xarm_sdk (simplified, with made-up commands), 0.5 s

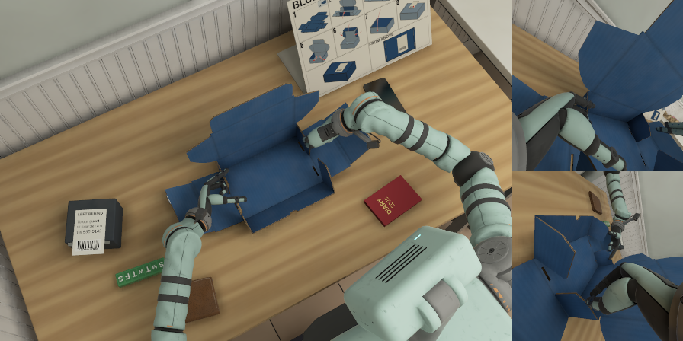R 574 -126 110, 45 -1 -89, 2 100 0, 0, tips 13 33 104, 14 47 105, 6 37 53. L 564 98 87, -6 -98 -17, -96 1 28, 63, tips 13 10 103, 15 -93 102, 5 -37 63. Base. Camera 80 271 1323, 37 -18 -91, -47 -88 -2
right.set_servo_cartesian([573.7, -125.9, 110.1, -179.9, 26.5, 178.8])
right.set_gripper_position(0)
right.move_thumb(13.2, 32.9, 104.2)
right.move_index(13.7, 46.9, 105.3)
right.move_middle(5.7, 37.4, 53.3)
left.set_servo_cartesian([564.2, 98.3, 86.9, 120.4, -70.8, -32.6])
left.set_gripper_position(662)
left.move_thumb(12.9, 10.4, 103.3)
left.move_index(14.5, -93.3, 102.2)
left.move_middle(5.3, -36.6, 62.7)
base.move(0.0, 0.0, 0.0)

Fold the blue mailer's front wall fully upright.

right.set_servo_cartesian([490.2, -125.2, 108.8, -180.2, 1.9, 178.2])
right.set_gripper_position(164)
right.move_thumb(12.2, 19.9, 104.2)
right.move_index(12.5, 59.5, 104.9)
right.move_middle(5.7, 36.6, 60.9)
left.set_servo_cartesian([564.2, 99.2, 81.0, 118.7, -69.4, -31.2])
left.set_gripper_position(700)
left.move_thumb(13.0, 10.8, 103.5)
left.move_index(3.2, -99.8, 96.9)
left.move_middle(5.3, -36.6, 62.9)
base.move(-0.1, -0.1, 0.0)
